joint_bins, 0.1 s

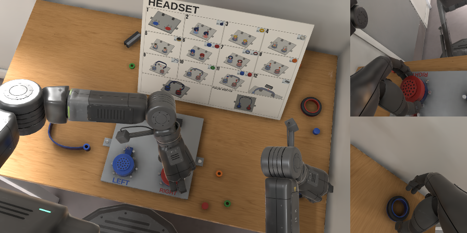R joints 0 35 2 113 -2 -112 89, 334 -467 44, 0 0 -100, 0 -100 0, 68, tips 14 5 124, 23 88 126, 7 89 125, -10 40 66, -21 39 60. L joints 64 2 -90 80 98 -72 -75, 285 -129 42, -1 0 -100, 83 56 -1, 53, tips 15 -12 124, 24 -79 126, 6 -80 126, -9 -41 57, -22 -41 52. Torso joints 301. Base. Camera 55 -177 1083, 35 7 -93, 21 -98 1

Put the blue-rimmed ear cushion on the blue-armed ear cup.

128 128 128 128 128 128 128 182 128 128 128 128 128 128 128 128 128 128 128 128 128 128 128 126 137 126 145 107 147 172 148 128 130 128 128 126 128 128 126 128 128 128 128 128 128 128 128 128 128 128
